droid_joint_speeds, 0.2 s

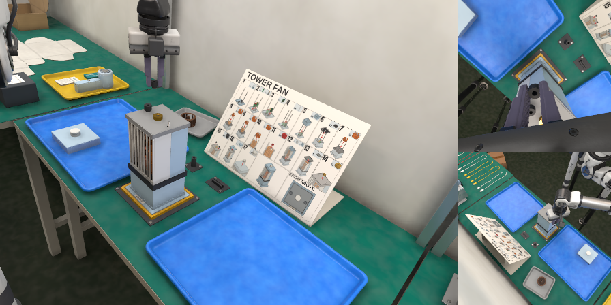R joints -62 102 80 130 75 90 -118, 600 -30 287, 1 0 -100, 75 -66 1, 15. Torso joints 688. Base. Camera 36 -550 607, 74 38 -56, 52 -84 13

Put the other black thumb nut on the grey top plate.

[0.44, 0.24, 0.00, 0.26, -0.19, -0.22, -1.43, 1.00, -0.001, 0.000, 0.000, 0.00]
